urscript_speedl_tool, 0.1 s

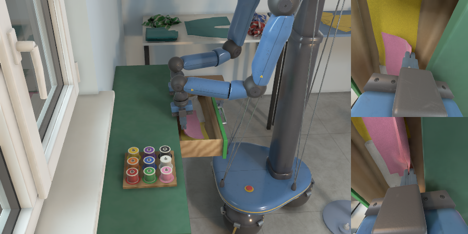R 21 987 1605, 10 100 1, -99 10 -6, 2. L 34 988 1417, 9 100 1, -99 9 -7, 2. Base. Camera 1682, 0 55 83, 100 0 0

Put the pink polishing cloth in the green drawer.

speedl(in_tool([0.000, 0.000, 0.000, 0.00, 0.00, 0.00]), a=5) # right
rq_move(216) # right
speedl(in_tool([0.000, 0.000, 0.000, 0.00, 0.00, 0.00]), a=5) # left
rq_move(219) # left
set_base([0.000, 0.000, 0.00])
